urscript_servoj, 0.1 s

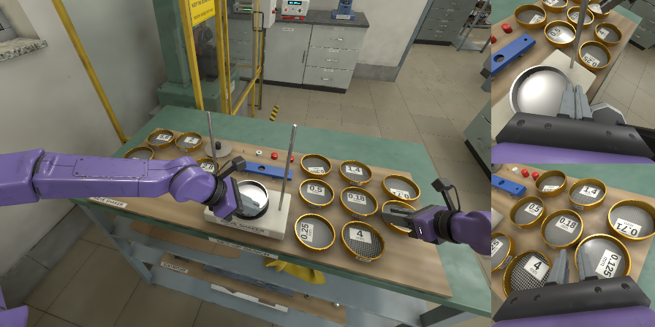R joints 127 87 41 116 82 39 -17, 535 -320 912, 59 39 -71, 55 -84 0, 21. L joints 116 53 57 124 93 31 -13, 466 51 951, 27 -65 -71, -93 -38 0, 5. Torso joints 713. Base. Camera 131 14 1433, 71 12 -69, 17 -99 0
servoj([2.2149, 1.5132, 0.7094, 2.0312, 1.4259, 0.6738, -0.3002]) # right
rq_move(199) # right
servoj([2.0312, 0.9322, 0.9863, 2.1677, 1.6160, 0.5452, -0.2346]) # left
rq_move(242) # left
set_torso([0.713])
set_base([0.000, 0.000, 0.0000])

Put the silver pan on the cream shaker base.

servoj([2.2068, 1.5075, 0.7035, 2.0270, 1.4286, 0.6572, -0.2969]) # right
servoj([2.0187, 0.9261, 0.9757, 2.1647, 1.5977, 0.5257, -0.2207]) # left
rq_move(255) # left
set_base([0.000, 0.000, 0.0004])
